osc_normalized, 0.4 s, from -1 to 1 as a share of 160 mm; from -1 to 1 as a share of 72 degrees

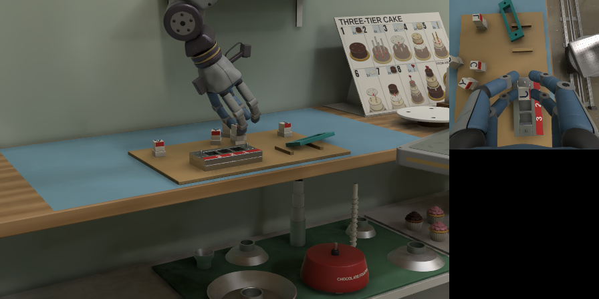R 790 81 91, -16 -48 -87, -96 29 1, 15, tips 18 -15 146, 18 15 146, -18 17 147, -18 -17 147. Base. Camera -111 1034 379, 68 -68 -26, -71 -71 -1

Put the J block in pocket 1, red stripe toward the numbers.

[0.005, 0.009, -0.020, 0.003, -0.004, -0.003, 0.76, 0.000, 0.000, 0.000, 0.000, 0.000, 0.000, 0.000, -0.014, -0.002, 0.000, 0.007, -0.001, 0.000, 0.000, 0.000]
